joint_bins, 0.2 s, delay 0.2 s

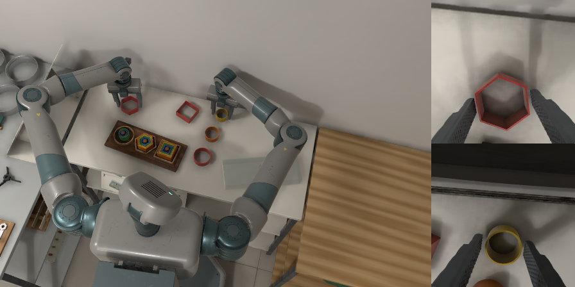R joints 80 27 -84 83 -99 90 -115, 684 -148 29, -1 0 -100, -18 -98 0, 62. L joints 93 38 -105 88 93 -77 57, 670 252 29, -1 0 -100, 13 -99 0, 82. Torso joints 643. Base. Camera -227 -184 1633, 43 2 -90, 14 -99 4

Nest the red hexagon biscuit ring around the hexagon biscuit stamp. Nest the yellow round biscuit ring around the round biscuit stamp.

128 128 128 128 128 128 128 96 128 129 128 130 127 129 129 136 128 128 128 128
